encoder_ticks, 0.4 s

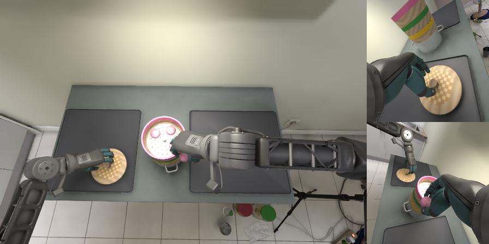R joints 58 46 -79 138 51 -64 36, 316 -3 270, -9 5 -99, 53 85 0, 29, tips 15 23 124, 24 67 125, 6 68 125, -10 42 56. L joints -32 35 14 116 70 -67 -64, 315 334 75, 0 0 -100, -49 87 0, 47, tips 15 -15 124, 21 -78 125, 3 -77 125, -12 -78 122. Torso joints 480. Base. Head 0 69. Camera 216 0 818, 36 0 -93, 0 -100 0
2711,2566,1150,3619,2629,1322,2453,29,15,23,124,24,67,125,6,68,125,-10,42,56,1681,2449,2203,3366,2841,1284,1323,47,15,-15,124,21,-78,125,3,-77,125,-12,-78,122,480,0,0,2048,2048,2830

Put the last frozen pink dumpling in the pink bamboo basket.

2729,2363,1126,3477,2538,1255,2580,15,16,35,122,23,60,124,6,63,123,-10,42,56,1680,2449,2204,3367,2842,1284,1323,47,15,-16,124,21,-78,125,4,-77,125,-13,-79,122,479,0,0,2048,2048,2830
